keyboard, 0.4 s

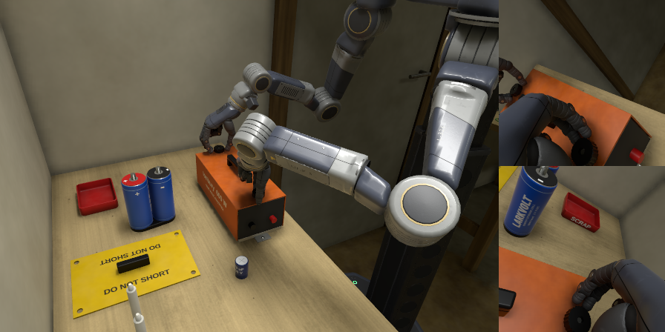R -80 485 915, 1 100 0, -99 0 -14, 35, tips 15 22 124, 24 72 126, 7 72 126, -10 40 64, -21 39 58. L 36 486 684, 0 100 -1, -3 -1 -100, 36, tips 15 -21 125, 24 -72 125, 6 -72 126, -10 -40 64, -21 -39 58. Base. Camera 611, 1 51 86, 100 -3 0

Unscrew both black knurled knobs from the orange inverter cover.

R> r1 w1 e37 x1 ring 0 0 1 L> a2 r1 e37 ring 0 0 2 little 0 0 2
